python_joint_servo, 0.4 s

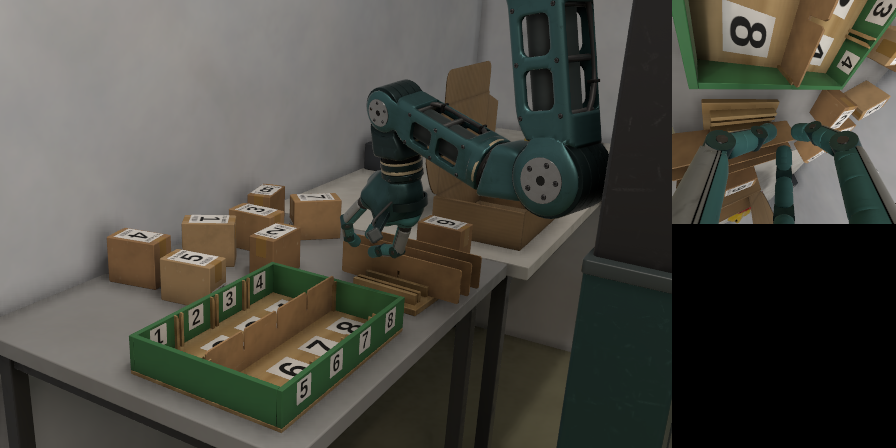R joints 14 -21 127 -9 -110 1, 311 -99 927, 53 -30 -80, 79 -16 59, 20, tips 0 -18 152, 16 9 152, -16 9 152. Torso joints 811. Base. Camera -235 879 1333, 50 -80 -32, -84 -54 4
arm.servo_j([0.251, -0.369, 2.217, -0.155, -1.918, 0.017])
arm.gripper.move(0.020)
arm.move_thumb(0.000, -0.018, 0.152)
arm.move_index(0.016, 0.009, 0.152)
arm.move_middle(-0.016, 0.009, 0.152)
torso.move(0.811)
base.move(0.000, 0.000, 0.000)

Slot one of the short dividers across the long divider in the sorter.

arm.servo_j([0.211, -0.339, 2.140, -0.640, -1.860, -0.573])
